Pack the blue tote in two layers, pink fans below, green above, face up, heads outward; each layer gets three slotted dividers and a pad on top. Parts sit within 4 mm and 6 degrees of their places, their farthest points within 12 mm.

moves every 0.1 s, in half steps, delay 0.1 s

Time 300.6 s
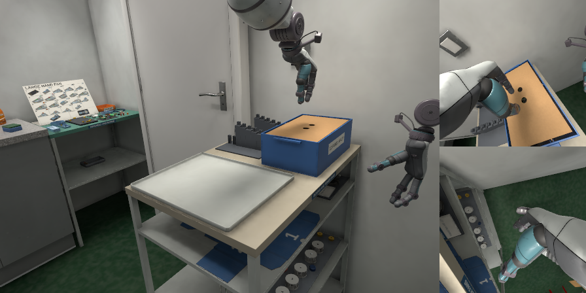C519 R623610452419557490558581491119t521486652i530630654m506630655e733574383 L568542494496600495438493422018t521469654i523415654m509446592e491438395

L483476479e488494466
Le494496485
hold
hold
hold
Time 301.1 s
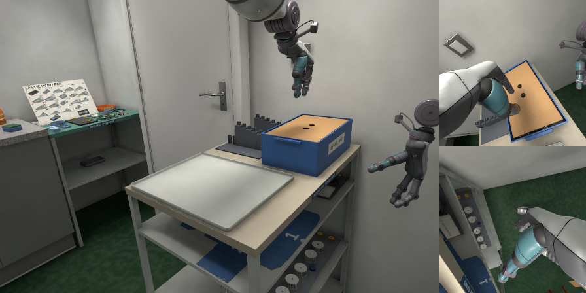C519 R623610452419557490558581491119t521486652i530630654m506630655e733574382 L564537489496600494438493422018t521469654i523415654m509446592e488436388

hold
hold
hold
hold
hold
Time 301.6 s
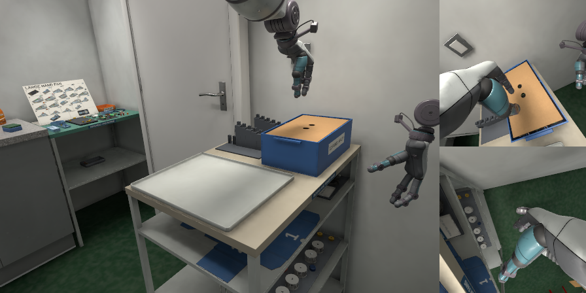C519 R623610452419557490558581491119t521486652i530630654m506630655e733574382 L564537489496600494438493422018t521469654i523415654m509446592e488436388

hold
hold
hold
hold
hold
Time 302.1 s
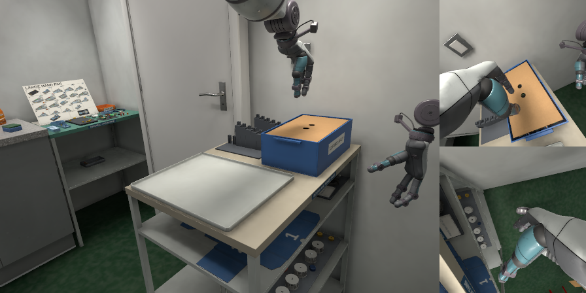C519 R623610452419557490558581491119t521486652i530630654m506630655e733574382 L564537489496600494438493422018t521469654i523415654m509446592e488436388

done
